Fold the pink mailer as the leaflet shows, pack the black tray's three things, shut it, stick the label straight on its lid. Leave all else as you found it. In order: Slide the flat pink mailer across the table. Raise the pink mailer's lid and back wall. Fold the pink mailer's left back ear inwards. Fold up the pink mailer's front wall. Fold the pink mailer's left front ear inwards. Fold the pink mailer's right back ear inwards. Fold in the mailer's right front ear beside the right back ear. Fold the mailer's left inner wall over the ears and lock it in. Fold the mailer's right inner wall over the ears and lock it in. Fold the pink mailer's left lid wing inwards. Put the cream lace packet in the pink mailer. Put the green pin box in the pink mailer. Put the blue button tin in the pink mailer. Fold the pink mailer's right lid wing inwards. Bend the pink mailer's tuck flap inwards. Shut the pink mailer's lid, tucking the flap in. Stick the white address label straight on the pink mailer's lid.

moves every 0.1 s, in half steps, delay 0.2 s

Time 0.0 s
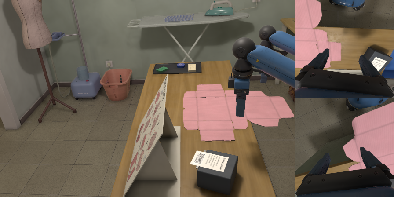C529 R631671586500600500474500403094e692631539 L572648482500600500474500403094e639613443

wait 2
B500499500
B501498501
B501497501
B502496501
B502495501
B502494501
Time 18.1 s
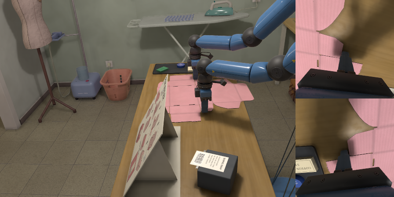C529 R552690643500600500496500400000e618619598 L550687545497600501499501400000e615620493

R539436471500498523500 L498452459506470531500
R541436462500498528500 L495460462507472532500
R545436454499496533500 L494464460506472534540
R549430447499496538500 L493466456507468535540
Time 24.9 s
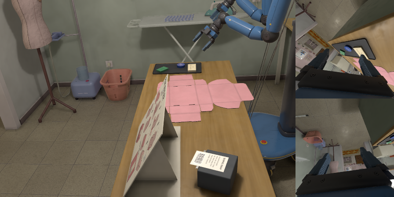C529 R606646805429571499502500400094e692638748 L566662709428569489548538421094e664637660

B500479534
B500475540
B500473546
B501470552
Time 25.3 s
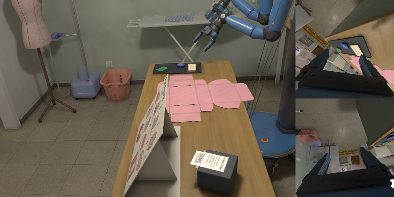C529 R597646804430571491512500401094e688638756 L567662705430569482556538426094e669637666

B501466557
B501463562
B501461566
B501459570
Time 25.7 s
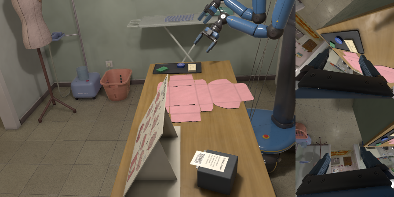C529 R581646799432571479529500404094e679638768 L569662696434569470568538437094e677637675

B502456573
B502455576
B502454579
B502452581
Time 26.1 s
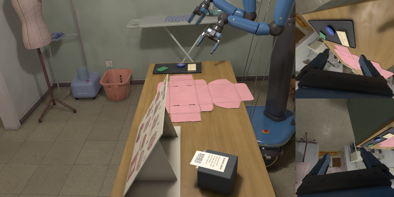C529 R563646789439571465550500413094e665638780 L574662686442569456580538454094e683637690

B502451582
B502451582
B502451583
B502451582
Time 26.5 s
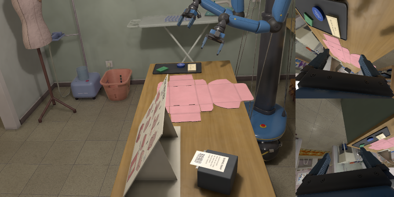C529 R545646773450571450570500429094e646638790 L582662676455569443589538475094e686637707

B502452581
B502453580
B502454578
B502456575
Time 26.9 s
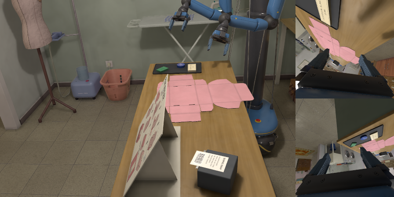C529 R533646756462571440584500446094e631638795 L590662670469569434593538496094e686637721

B502458572
B501460568
B501462564
B501464559
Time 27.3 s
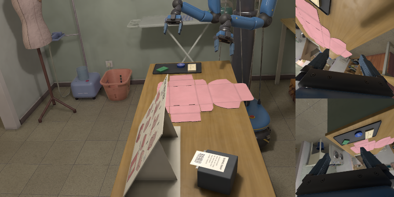C529 R525646733478571433595500469094e607638795 L602662664487569429591538519094e681637740

B501467555
B500471549
B500475544
B500478538
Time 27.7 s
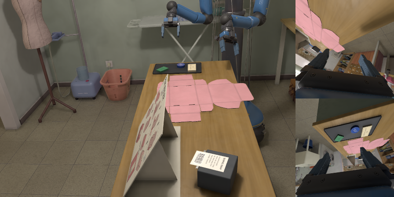C529 R522646719489571430599500484094e595638793 L609662663498569427587538533094e676637749

B500481531
B500485525
B500490518
B499494511
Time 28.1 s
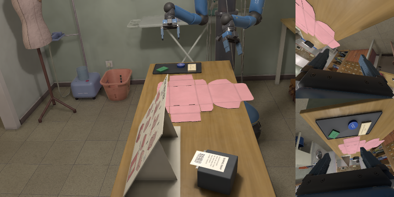C529 R522646708497571429600500496094e584638789 L615662662506569428582538543094e670637756

B499497505
B500497501
B500493500
B500488500
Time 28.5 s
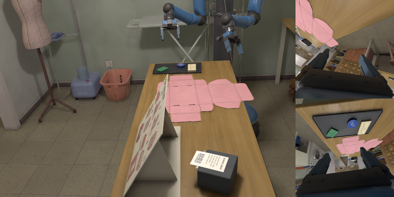C529 R522646706499571429600500498094e582638789 L616662662508569428581538545094e669637758

B500482500
B500477499
B500472499
B500468500
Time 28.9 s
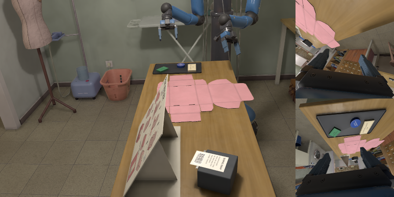C529 R515646707498571429600500498094e575638790 L609662663508569428581538545094e662637759

B499464500
B499461500
B500457500
B500453500
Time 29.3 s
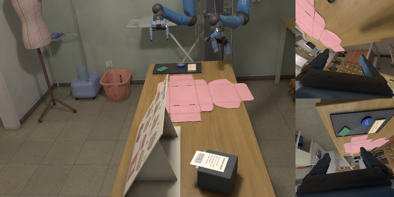C529 R499646710498571429600500498094e560638792 L593662666508569428581538545094e646637761

B499451499
B499449499
B500446499
B500445500
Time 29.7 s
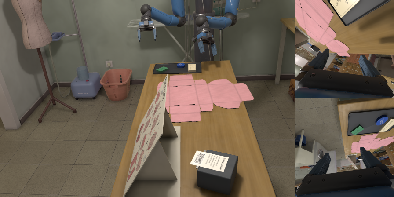C529 R477646713498571429600500498094e538638796 L571662669508569428581538544094e625637764

B499444500
B499444499
B500444499
B500444499
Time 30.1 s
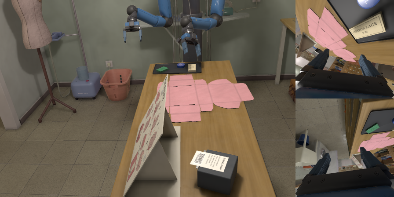C529 R453646717498571429600500498094e514638799 L546662673508569428581538544094e600637768

B499445500
B499446500
B500449500
B500451499
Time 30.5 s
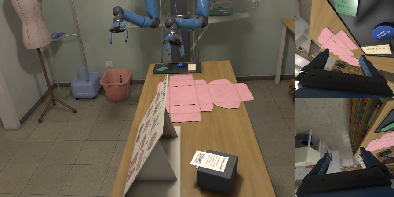C529 R428646721498571429600500497094e489638803 L522662676508569428581538544094e576637771

B499454499
B499457499
B500461500
B500465500
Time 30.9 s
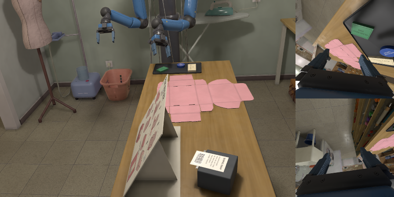C529 R407646724498571429600500497094e469638806 L501662679507569428582538544094e555637775

B500469500
B500473500
B500478500
B499483499
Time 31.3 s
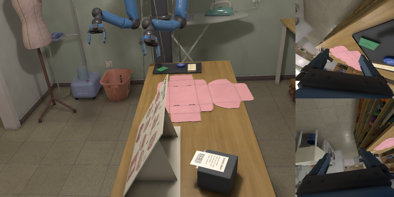C529 R393646726498571429600500497094e455638808 L487662682507569428581538544094e541637777

B499488499
B500493500
B500497502
B500496507
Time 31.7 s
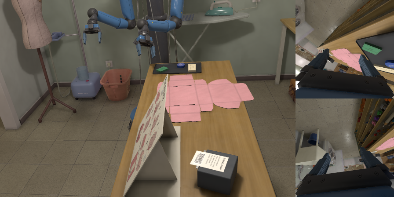C529 R387646728498571429600500497094e449638810 L481662683507569428582538544094e535637778

B500490515
B500482524
B500476532
B500470540
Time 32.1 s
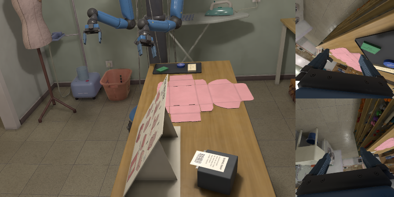C529 R389646723501571429600501501094e445638808 L484662682510569428579538548094e533637780

B501465547
B501461554
B502458560
B502454565
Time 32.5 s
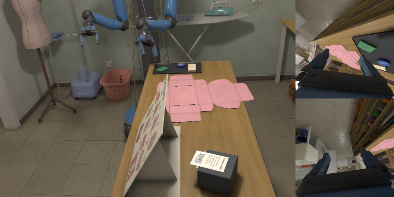C529 R387646710511571430599500516094e432638802 L487662684520569430572538558094e523637787

B502450570
B502448573
B502447575
B502446575
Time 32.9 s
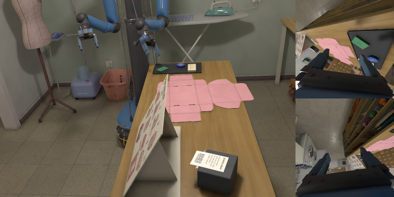C529 R390646691525571434593500536094e415638790 L494662686535569436558538572094e507637794

B503446576
B503447576
B503449573
B502450570
